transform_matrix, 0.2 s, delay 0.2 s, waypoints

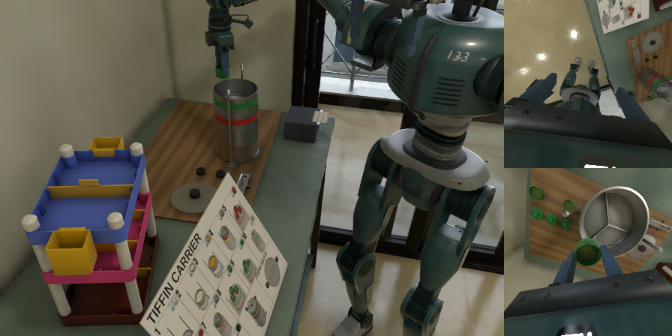R 256 -596 299, -1 -1 -100, 35 94 -1, 44. L 352 16 586, 0 0 -100, 0 -100 0, 110. Base. Camera 1080 488 916, -53 -61 -60, -75 66 -1
right matrix: -0.936 0.353 -0.008 0.256 0.353 0.936 -0.012 -0.596 0.003 -0.014 -1.000 0.299; gripper: 0.044
left matrix: 1.000 0.001 0.000 0.352 0.001 -1.000 0.000 0.016 0.000 0.000 -1.000 0.586; gripper: 0.110
base: 0.000 0.000 0.000

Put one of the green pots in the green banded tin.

right matrix: -0.920 0.392 -0.008 0.288 0.392 0.920 -0.012 -0.551 0.003 -0.014 -1.000 0.291; gripper: 0.040
left matrix: 1.000 0.001 0.000 0.352 0.001 -1.000 -0.001 0.016 0.000 0.001 -1.000 0.586
